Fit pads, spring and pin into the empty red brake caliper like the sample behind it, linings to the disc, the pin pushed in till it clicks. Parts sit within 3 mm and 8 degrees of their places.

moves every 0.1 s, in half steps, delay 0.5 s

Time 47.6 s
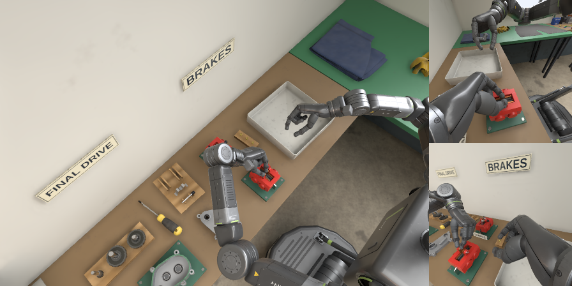C562 R562727380447571453423482561011t515528624i515565625m506544575r490540566l478539560e682721390 L536744347544583466437501423000t518463624i516440626m506456567r490458559l478459554e509723272

L483460493502480499500r500500502
L472476492503468497500r500501501l501500501e478498456
L467488492502464496500
L461492489502460496500t500505500i500494500r500501501
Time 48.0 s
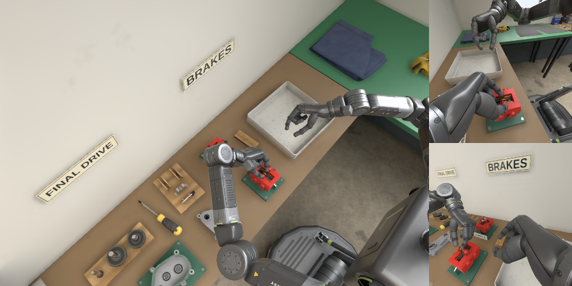C562 R562727380447571453423482561011t515528624i515565625m506544575r490540566l478539560e682721390 L536743347543583466437501422007t515470624i516437625m507457572r490459564l479461558e509723272

L458494489503460497500t500511500i500489500
L460496490503460497500t500516500i500484500
L468496491503460497500t500515500i499486500
L474496491503460497500
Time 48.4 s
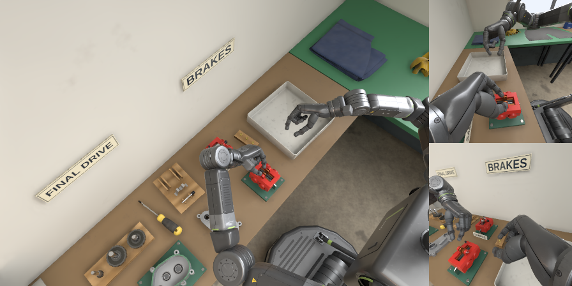C562 R562727380447571453423482561011t515528624i515565625m506544575r490540566l478539560e682721390 L532736347549583474450502414005t515468625i516439625m507457574r490459566l479461560e506720268

L477496491503460497500
L475498490503460497500
L474496491503460497500
L474496491503460497500
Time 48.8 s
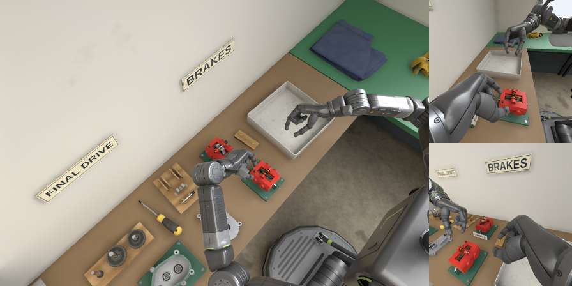C562 R562727379447571453423482561011t515528624i515565625m506544575r490540566l478539560e682721390 L524735346556582490475504403024t515480625i516426626m507457574r490460566l479461560e503722257

L472496492503460497500
L471498491503460497500e496494450
L471496491503462497500
L472496490503460497500
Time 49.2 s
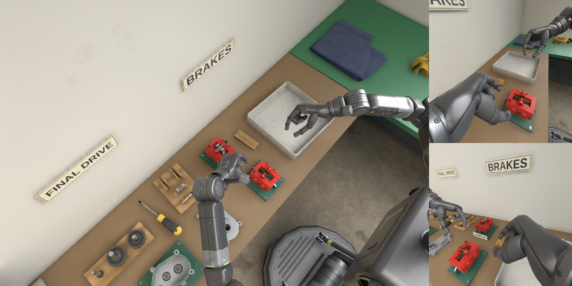C562 R562727379447571453423482561011t515528624i515565625m506544575r490540566l478539560e682721390 L519735345558581508504507400033t515487625i515420625m507457574r490460566l479461560e501724246

L474498491503460497500
L474500491503460497500
L473500494503460497500
L475498493503460497500
